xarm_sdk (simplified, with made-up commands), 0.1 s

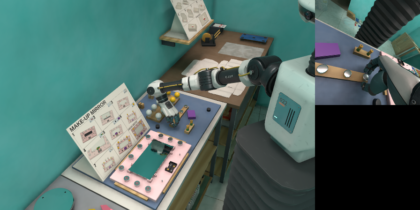R 185 -598 42, 0 0 -100, -32 95 0, 29, tips 15 25 124, 24 69 126, 6 69 125, -10 40 66, -22 39 59. Base. Camera 664 447 1024, -28 -75 -60, -93 37 -3
arm.set_servo_cartesian([184.6, -598.0, 42.3, 179.8, 0.0, -161.4])
arm.set_gripper_position(260)
arm.move_thumb(14.8, 24.6, 123.9)
arm.move_index(24.1, 68.8, 125.6)
arm.move_middle(6.4, 69.2, 125.5)
arm.move_ring(-9.8, 40.2, 65.8)
arm.move_little(-21.6, 39.4, 59.2)
base.move(0.0, 0.0, 0.0)

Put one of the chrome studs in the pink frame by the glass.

arm.set_servo_cartesian([184.0, -598.2, 41.7, 179.8, 0.0, -161.6])
arm.set_gripper_position(184)
arm.move_thumb(14.8, 27.6, 124.9)
arm.move_index(24.1, 62.9, 125.6)
arm.move_middle(6.4, 64.3, 125.5)
arm.move_ring(-9.8, 40.3, 65.3)
arm.move_little(-21.4, 39.4, 59.2)
base.move(-0.3, -0.1, 0.0)
